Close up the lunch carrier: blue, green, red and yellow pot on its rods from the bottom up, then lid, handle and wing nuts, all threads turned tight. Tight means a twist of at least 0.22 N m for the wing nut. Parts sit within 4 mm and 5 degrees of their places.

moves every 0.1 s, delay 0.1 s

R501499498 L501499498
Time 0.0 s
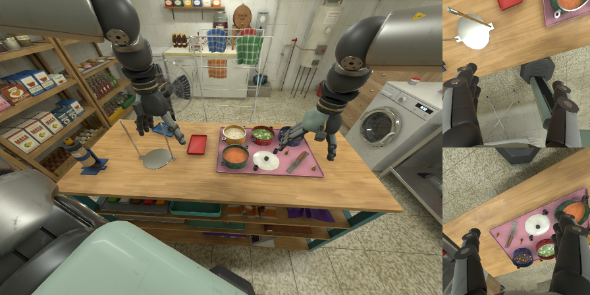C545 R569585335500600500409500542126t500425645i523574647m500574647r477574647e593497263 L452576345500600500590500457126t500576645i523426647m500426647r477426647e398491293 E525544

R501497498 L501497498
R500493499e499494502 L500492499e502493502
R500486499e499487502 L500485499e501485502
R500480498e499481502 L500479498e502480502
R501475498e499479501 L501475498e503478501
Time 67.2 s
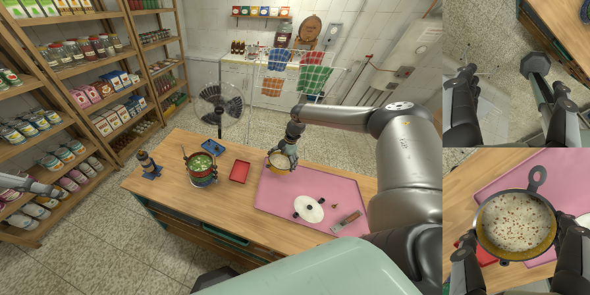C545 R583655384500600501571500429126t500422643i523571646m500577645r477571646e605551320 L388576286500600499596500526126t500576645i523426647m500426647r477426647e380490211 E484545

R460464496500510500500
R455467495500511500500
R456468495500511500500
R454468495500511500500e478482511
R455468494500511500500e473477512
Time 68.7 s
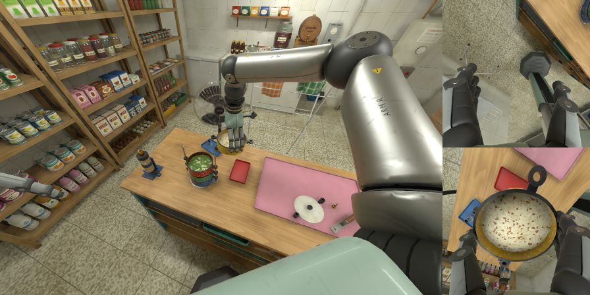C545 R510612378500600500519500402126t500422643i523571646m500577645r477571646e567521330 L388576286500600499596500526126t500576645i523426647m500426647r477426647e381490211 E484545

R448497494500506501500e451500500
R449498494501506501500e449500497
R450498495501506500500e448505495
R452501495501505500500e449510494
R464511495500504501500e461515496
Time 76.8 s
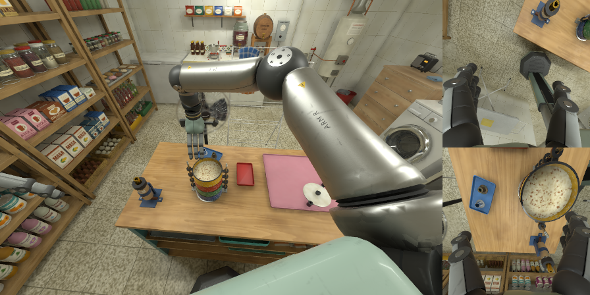C545 R473616374500600501504501400126t500412638i523586640m500586639r477586639e533526329 L389576285500600499596500526126t500576645i523426647m500426647r477426647e382490210 E484545

hold
hold
hold
hold
hold
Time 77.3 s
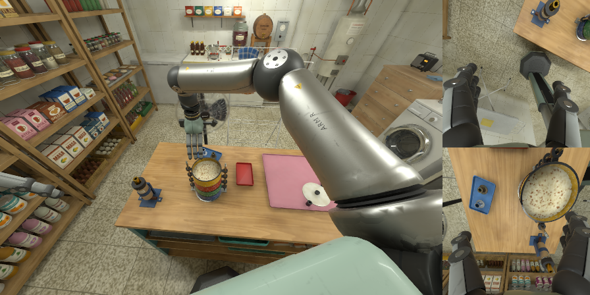C545 R472617374500600501504501400126t500412638i523586640m500586639r477586639e531527329 L388577286500600499596500526126t500576645i523426647m500426647r477426647e382490211 E484545

hold
Rt500501500
Rt500502501i500502499m500498501r500502499
Rt500505503i500507496m500494503r500508496
R500500499t500509506i500511493m500491506r500510495
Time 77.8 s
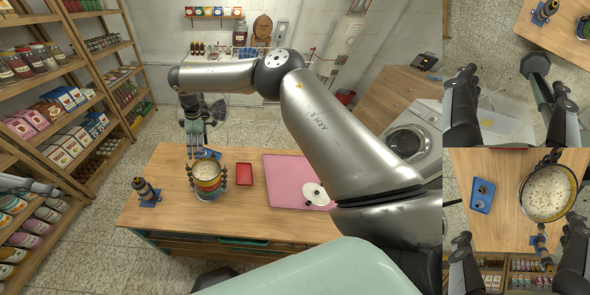C545 R472616374500600501504501400126t500413638i523587639m500585640r477587639e531527329 L388576286500600499596500526126t500576645i523426647m500426647r477426647e381490211 E484545

Rt500510506i500513491m500490506r500513492
Rt500508505r500507495
Rt500505503i500506496r500505497
Ri500502499m500498501r500503498 L502499499
Ri500501499r500502498
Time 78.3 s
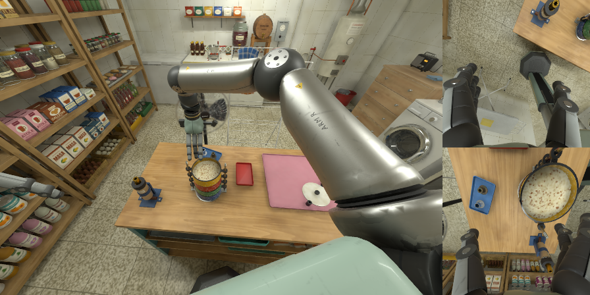C545 R472616374500600501504501400126t500423644i523602629m500575646r477601630e531527329 L388576286500600499596500526126t500576645i523426647m500426647r477426647e381490211 E484545

R502499499t500503500m500497500
R509500497t500506500m500494500
R518500496500499500500t500508500m500491500
R530499494t500509499m500490500
R540499492500498500500t500510499m500490500
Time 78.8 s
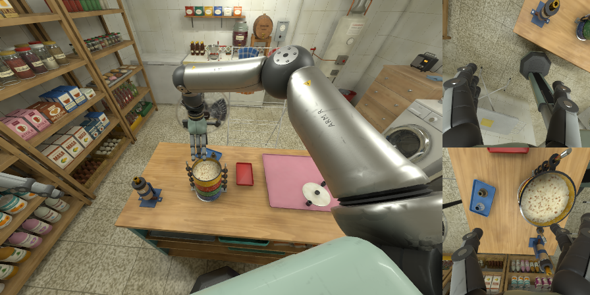C545 R477616373500600501504501400118t500431645i523602629m500566647r477598633e536526330 L388576286500600499596500526126t500576645i523426647m500426647r477426647e381490211 E484545

R549500491500497500500t500509500m500490500
R554501490t500507500m500490500
R555501490499498500500t500506500m500489500
R553500490499497500500t500507500m500489500
R553501489500497500500t500507500m500488500e547496492
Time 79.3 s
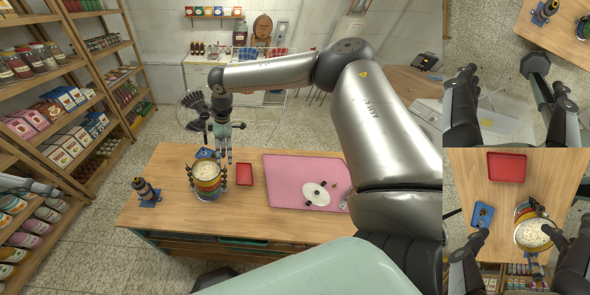C545 R504617369500600501509501400090t500442645i523603629m500550646r477598633e562523331 L388576286500600499596500526126t500576645i523426647m500426647r477426647e381490211 E484545

R554503489500497500500t500508500m500488500e547498489
R553505489499498500500t500509500m500488500e544502488
R554509490499498500500t500509499m500489500
R553512490500497500500t500509499m500489500
R553515490500497499500t500509500m500495500
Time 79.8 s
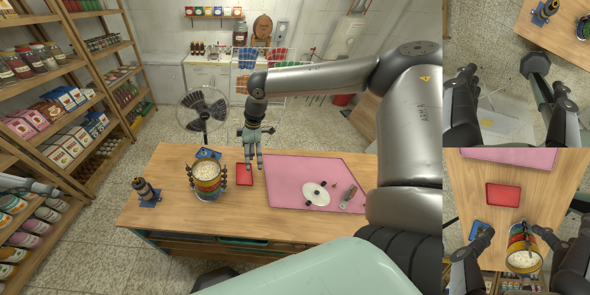C545 R532620364499600501514501401062t500453645i523603629m500533647r477598633e589524325 L388576286500600499596500526126t500576645i523426647m500426647r477426647e381491211 E484545

R551518490500497499500t500509500m500495500
R548520491500497500500t500510500e533513482
R548521490499497500500t500511500m500497500e531513481
R548521490499497500500t500502500m500497500
R549522490500497500500t500509498i500498502m500484495r500503498e532525478
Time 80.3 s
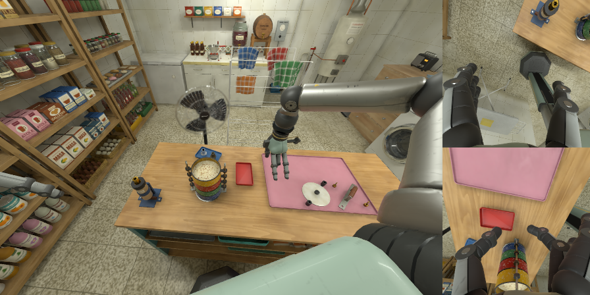C545 R559631359500600500519500402043t500466645i523603629m500527647r477598633e609530314 L388576286500600499596500526126t500576645i523426647m500426647r477426647e380490211 E484545

R549522490500497500500t500502500i500500501m500499500r500505496
R549521490500497500500t500505500m500503501
R549522491500497499500e524523475
R548522491500497499500m500504501e522525475
R547521490500497500500i500502498
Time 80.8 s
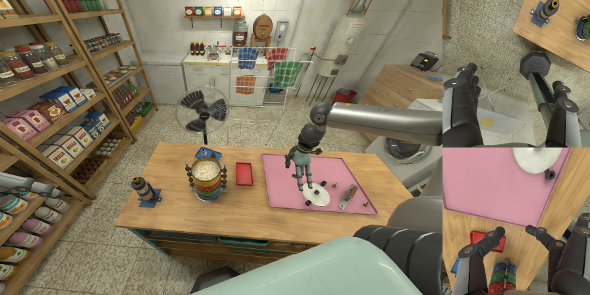C545 R586643354499600500525500403036t500471645i523601631m500525646r477602630e625543300 L388576286500600499596500526126t500576645i523426647m500426647r477426647e380490212 E484545

R549521490500497500500
R548521491501497499500
R549522490500497499500
R546520490500497500500
R543518491500497500500
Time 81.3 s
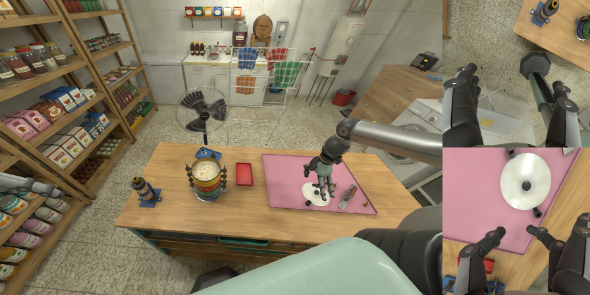C545 R613656350500600500531500405036t500472645i523601631m500526647r477602630e634552287 L388576286500600499596500526126t500576645i523426647m500426647r477426647e380491212 E484545

R539516492500497500500
R528512494
R519508495501499499500
R509503497
hold
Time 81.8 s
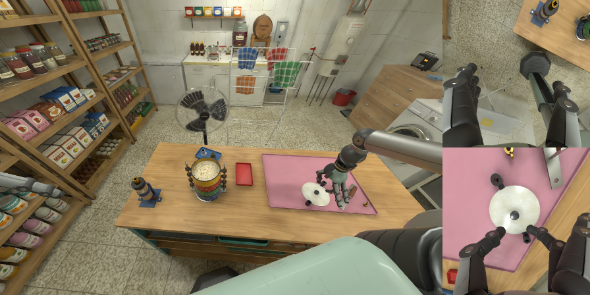C545 R629663347500600500535500406036t500472645i523601631m500526647r477602630e635555282 L388576286500600499596500526126t500576645i523426647m500426647r477426647e380490212 E484545

R499499499500500500500
hold
hold
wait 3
R498498499
R497498499
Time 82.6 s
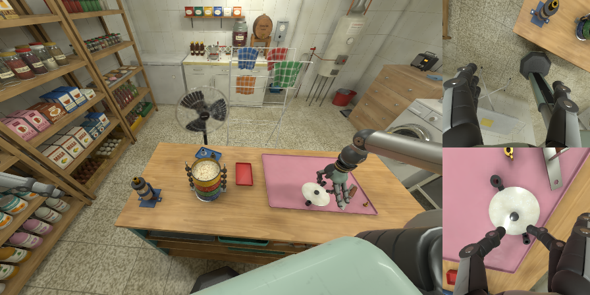C545 R629664347500600500535500406036t500472645i523601631m500526647r477602630e636555282 L388576286500600499596500526126t500576645i523426647m500426647r477426647e380490212 E484545

R497499499
hold
hold
hold
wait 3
R500504500
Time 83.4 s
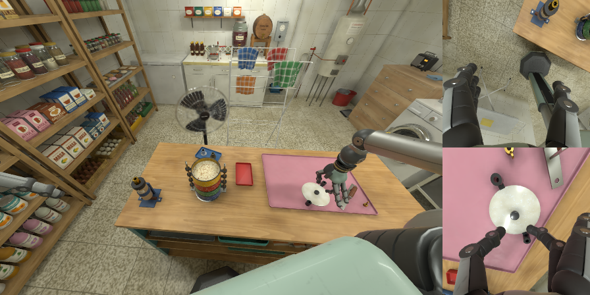C545 R628664347500600500535500406036t500472645i523601631m500526647r477602630e636555282 L388576286500600499596500526126t500576645i523426647m500426647r477426647e380490212 E484545

R500511500
R501519501e494504510
R501524502e493507513
R500524501501499500500
R500520500
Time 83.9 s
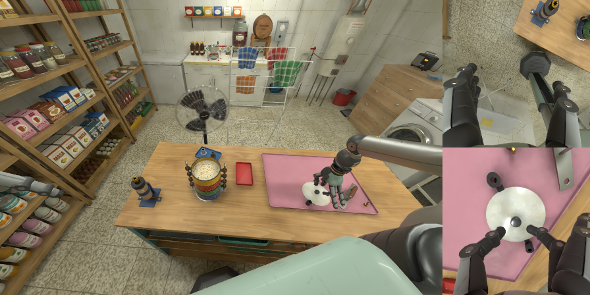C545 R629672348500600500535500406036t500472645i523601631m500526647r477602630e634555287 L388575286500600499596500526126t500576645i523426647m500426647r477426647e380490212 E484545

R500515499
R500512499
Re497505504
hold
R500499498
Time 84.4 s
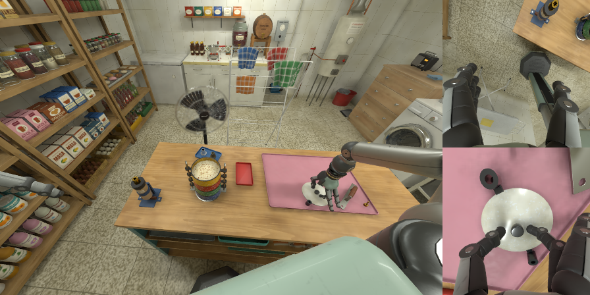C545 R629680348499600500535501406036t500472645i523601631m500526647r477602630e632558290 L388576286500600499596500526126t500576645i523426647m500426647r477426647e380491212 E484545

hold
Rt500501500i500502498m500498500
Rt500504500m500495500
Rt500508500m500491500
Rt500511500i500502498m500489500
Rt500510500m500495500
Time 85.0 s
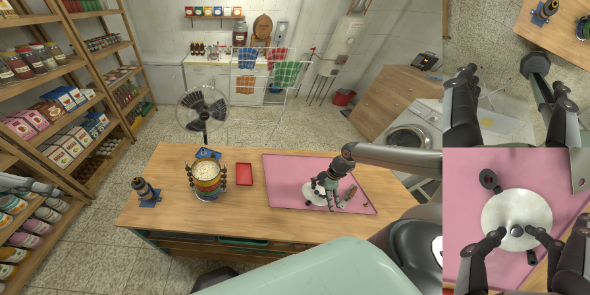C545 R629680348499600501535501406029t500475645i523601631m500521647r477602630e632559290 L388576286500600499596500526126t500576645i523426647m500426647r477426647e380490212 E484545

Rt500504500m500501499
Rt500504498i500502498m500490496r500501499
Rt500512495i500499500m500474489r500498502
Rt500521490i500496503m500463480r500495504
Rt500524488i500494504m500462478r500492506
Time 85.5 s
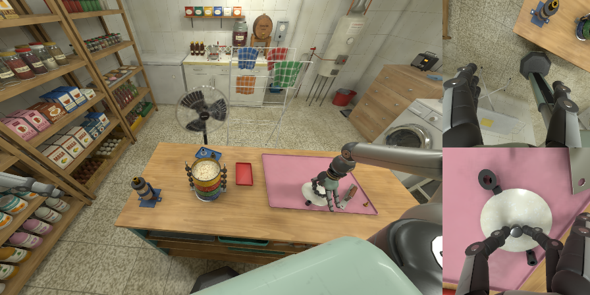C545 R629680348499600501535501406017t500481645i523599632m500516646r477601631e632559290 L388576286500600499596500526126t500576645i523426647m500426647r477426647e380490212 E484545

Rt500525487i500495503r500493505
Rt500524488i500498502m500464479r500493505
R500497499m500465480r500493504
R500490499t500523489i500501499r500493504
R499480499r500493504
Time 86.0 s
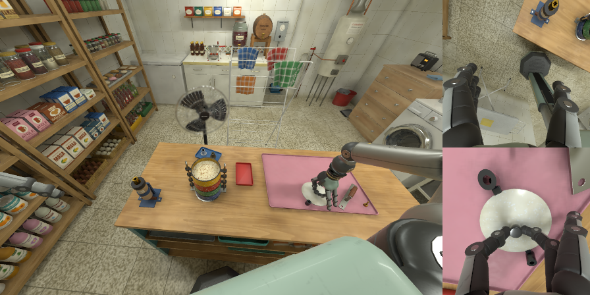C545 R629680348499600500535501406016t500482644i523589640m500515646r477590639e632559290 L388576286500600499596500526126t500576645i523426647m500426647r477426647e380490212 E484545

R497467499i500498501r500493504
R494456499500501500500i500496502r500493504
R483453499500503500500i500495503r500494503
R470455500500505500500
R459462501499507500500i500496502
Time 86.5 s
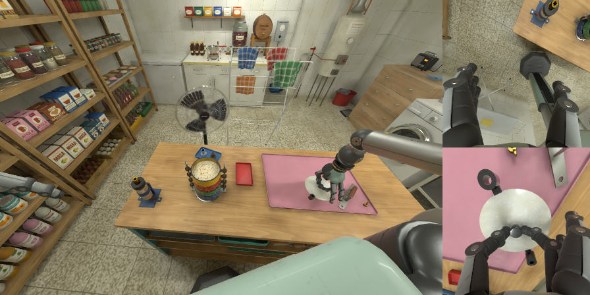C545 R626662348499600501533501406016t500482644i523586642m500515646r477580644e635555282 L388576286500600499596500526126t500576645i523426647m500426647r477426647e380490212 E484545

R452470501499509500500
R449474502500509500500
R448476501500509500500i500498501
R448475501500510500500
R448475501500510500500
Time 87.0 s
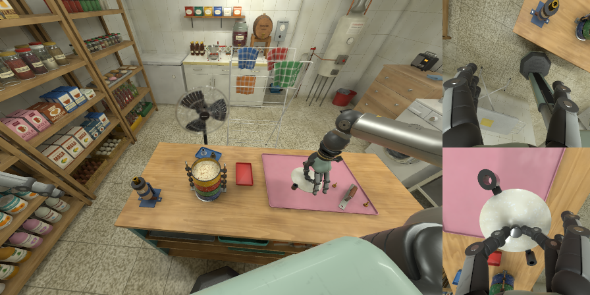C545 R601645349500600501518501402016t500482644i523582644m500515646r477578645e634553286 L388576286500600499596500526126t500576645i523426647m500426647r477426647e380490212 E484545

R449475501499509500500e482489529
R449476501499509500500e479482531
R447475502500510501500e475476532
R448475501500510501500e473471530
R449475501500509500500e470467529
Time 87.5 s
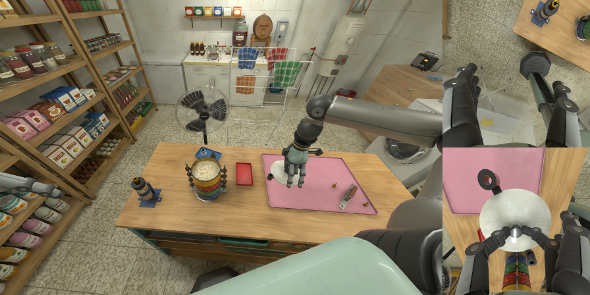C545 R572632350500600500500500400016t500482644i523580644m500515646r477578645e624545302 L388576286500600499596500526126t500576645i523426647m500426647r477426647e380490212 E484545

R449475501500510500500e465465528
R448475501500510500500e461465526
R449477501500509500500e460468523
R448479501500508501500e459476521
R447482501500508501500e457481520
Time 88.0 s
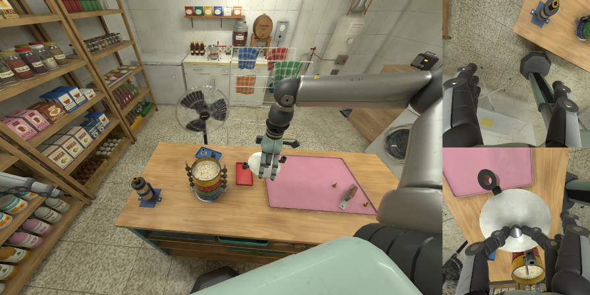C545 R545620351501600500482500402016t500482644i523580644m500515646r477578645e606527316 L388576286500600499596500526126t500576645i523426647m500426647r477426647e381490211 E484545

R445487501500508501500e451480518
R445491502500507500500e449484517
R445494502500506500500e449491516
R444496501500506501500e448497514
R444498502501505501500e448500511
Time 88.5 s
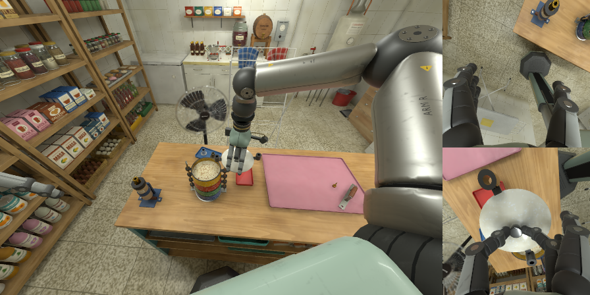C545 R515614353501600500469500405016t500482644i523580644m500515646r477578645e580518326 L388576286500600499596500526126t500576645i523426647m500426647r477426647e381490211 E484545

R446499502501505500500e448503509
R450499501500505501500e451504506
R456501500500504501500
R472505500
R488510500501501500500
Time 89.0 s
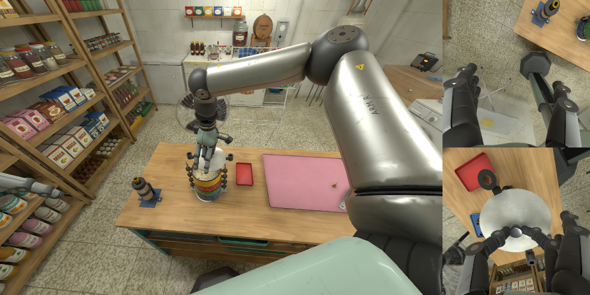C545 R486614354500600500460500408016t500482644i523580644m500515646r477578645e554519330 L388576286500600499596500526126t500576645i523426647m500426647r477426647e381490211 E484545

R498507500
hold
R503499499500500501500
hold
hold
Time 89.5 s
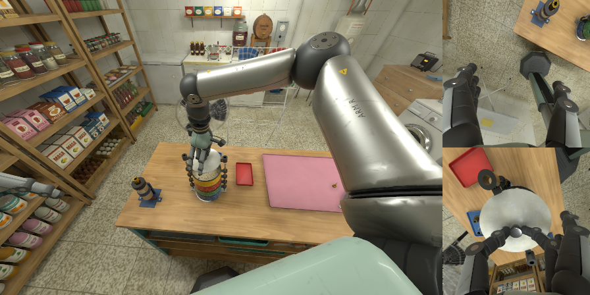C545 R482617354500600500459500409016t500482644i523580644m500515646r477578645e550521331 L388576286500600499596500526126t500576645i523426647m500426647r477426647e381490211 E484545

Ri500499500m500465481
R501499499
hold
Ri500498501
hold
R503499499m500466481
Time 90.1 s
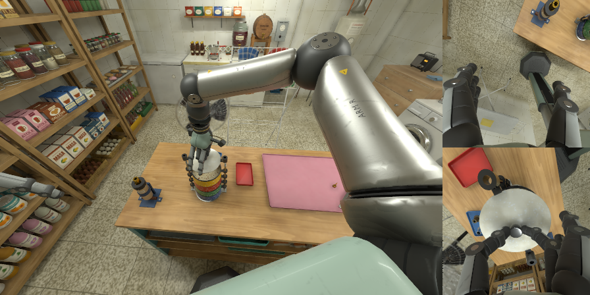C545 R482617354500600500459500409016t500482644i523579645m500515646r477578645e550521331 L388576286500600499596500526126t500576645i523426647m500426647r477426647e381490211 E484545

R504499499t500522489m500467482
hold
hold
hold
hold
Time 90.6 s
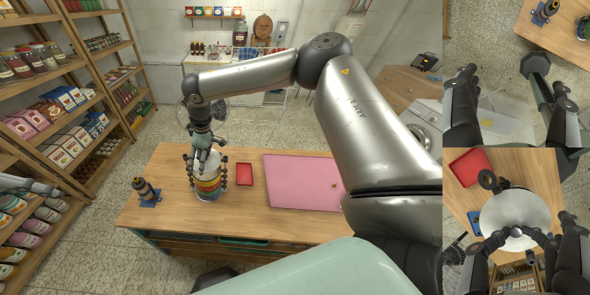C545 R483617354500600500459500409016t500482644i523577645m500515646r477578645e551521331 L388576286500600499596500526126t500576645i523426647m500426647r477426647e381490211 E484545

Rm500466481
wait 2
R502501499499500501500
R502503499498499502500
R502504499498499502500
R502505499498499501500
R502505499
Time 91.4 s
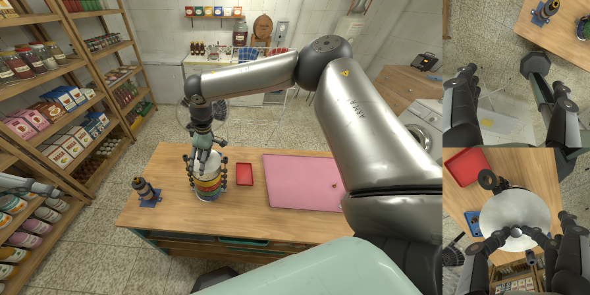C545 R483618354498600498460497408016t500482644i523577645m500515646r477578645e552522331 L388576286500600499596500526126t500576645i523426647m500426647r477426647e381490211 E484545

R502506499
R502509499500500501500
R502513499
R502518499
R501520499
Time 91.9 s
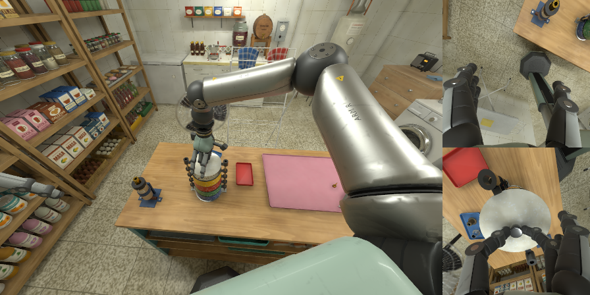C545 R483623354497600497461496408016t500482644i523577645m500515646r477578645e552526333 L388576286500600499596500526126t500576645i523426647m500426647r477426647e381490211 E484545

R501517499
R501511499
R501505499
hold
hold
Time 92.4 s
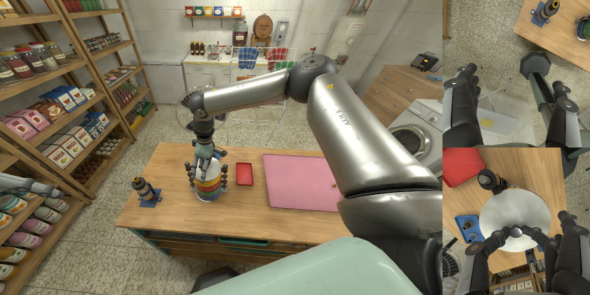C545 R483631354497600497461496408016t500482644i523577645m500515646r477578645e551531334 L388576286500600499596500526126t500576645i523426647m500426647r477426647e381490211 E484545

hold
Rt500517493m500473487
R502498499t500506498m500490497
Rt500499500m500500501
R501496499m500501500
R501490499
R502481499t500500499m500500499e499487496
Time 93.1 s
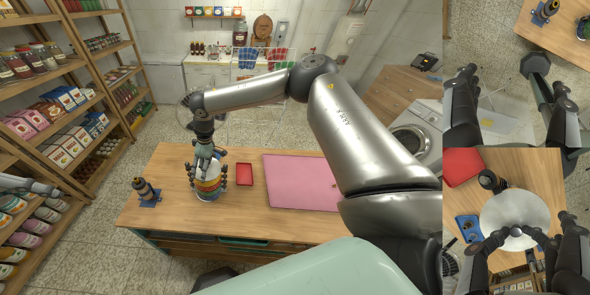C545 R483631354497600497461496408020t500480644i523577645m500517647r477578645e551530334 L388576286500600499596500526126t500576645i523426647m500426647r477426647e381490211 E484545

R506469499t500497500m500502499
R514464498500501500500t500492501i500511494m500508500r500511494
R531473497500502500500t500489501i500514492m500511500r500514492
R547487496500502500500t500487501i500514492m500513500r500514492
R556497497500503499500t500487500i500513491m500512500r500513491
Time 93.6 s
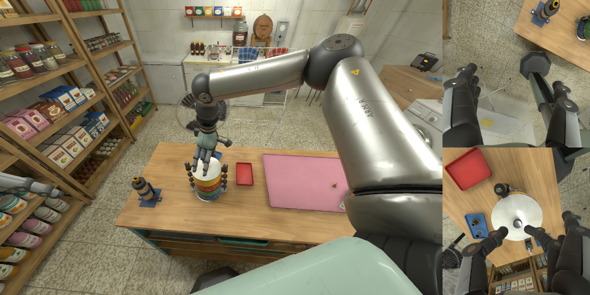C545 R490617353497600497459496409031t500475645i523585641m500523647r477586641e559521331 L388576286500600500596500526126t500576645i523426647m500426647r477426647e381490211 E484545

R557501497500503499500t500486500i500511492m500512500r500511492e546499492
R557503496500503499500t500487500i500509493m500512500e547500489
R555503496500503500500t500487500m500512500r500504496e546504487
R554505497500503500500t500487500m500512500r500502498e544507485
R555507498500504499500t500487500m500512500
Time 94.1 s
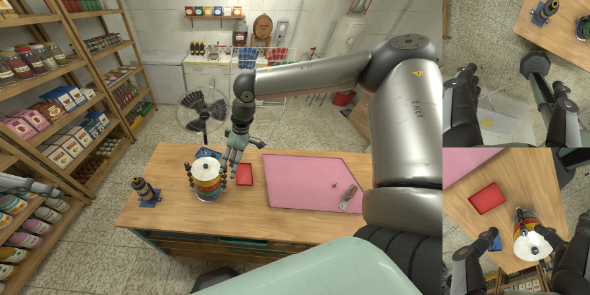C545 R519617352497600498455497411067t500457645i523601630m500542647r477601630e586522325 L388576286500600499596500526126t500576645i523426647m500426647r477426647e380490211 E484545

R554510500500504499500t500487500i500501499m500512500r500504496
R554512501500503499500t500489500m500510500
R554513502500503499500t500493500
R554514502500504499500t500497500r500503498e533514479
R553515502500504500500e530513478
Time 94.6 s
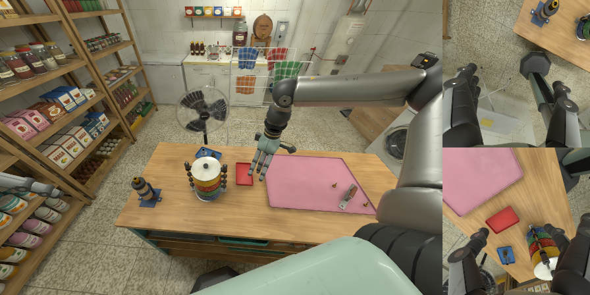C545 R548623353498600498449497414100t500440645i523602629m500558647r477600631e608529315 L388576286500600499596500526126t500576645i523426647m500426647r477426647e380490211 E484545

R553515502500504500500
R553515502501504499500
R552515501501504499500
R551515500500504499500
R552515499500504499500
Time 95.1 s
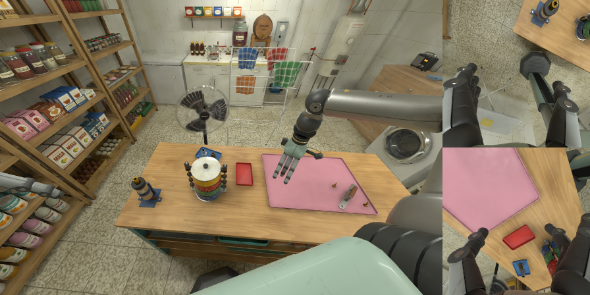C545 R577631354498600498442498418101t500440645i523603629m500558647r477602629e624538302 L388576286500600499596500526126t500576645i523426647m500426647r477426647e380490211 E484545

R553515498500504499500
R552515497501504499500
R552515496501504499500
R551515495500504499500
R551515494500504499500
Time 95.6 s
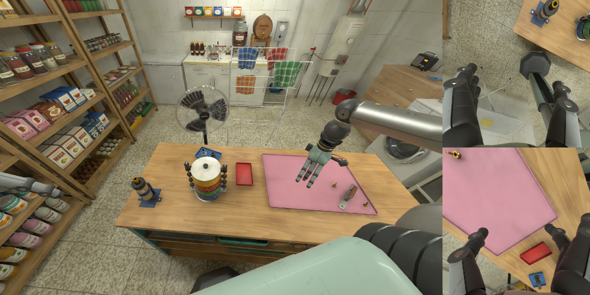C545 R606640354499600499436498423101t500440645i523603629m500558647r477603629e633548289 L388576286500600499596500526126t500576645i523426647m500426647r477426647e380490212 E484545

R551515493501504499500
R551515492501504499500
R551515491501504499500
R551516489500504499500
R550515489501504499500
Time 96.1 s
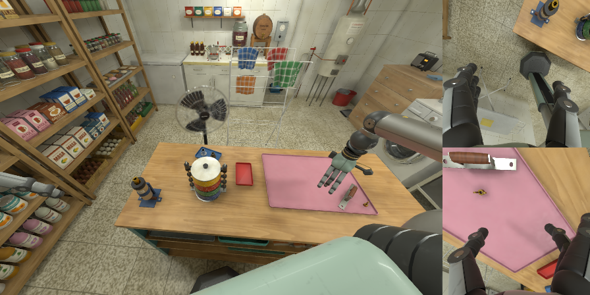C545 R634649350499600499431499428101t500440645i523603629m500558647r477603629e636553281 L388576286500600499596500526126t500576645i523426647m500426647r477426647e380490212 E484545

R551515489501504499500
R551515489501504499500
R545513491501504499500
R541512491500504499500e494505513 Le500500503
R529508493
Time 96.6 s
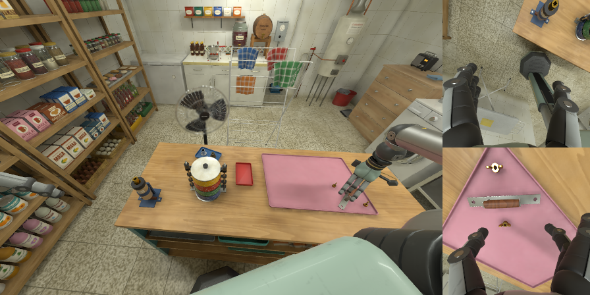C545 R662658345499600500426500433101t500440645i523603629m500558647r477603629e635555283 L388576286500600499596500526126t500576645i523426647m500426647r477426647e380490212 E484545

R522507493500502499500
R510502497
R502499499
hold
hold
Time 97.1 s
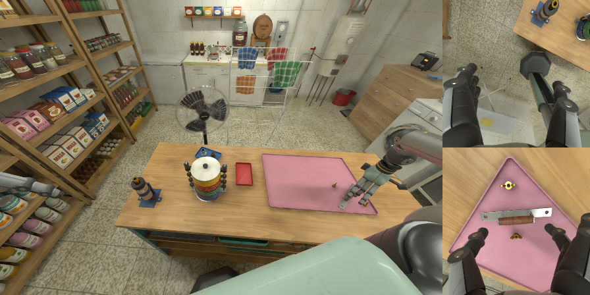C545 R671661343500600500424500435101t500440645i523603629m500558647r477603629e633556287 L388576286500600499596500526126t500576645i523426647m500426647r477426647e380491212 E484545

hold
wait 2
R498498498
R496498498
hold
hold
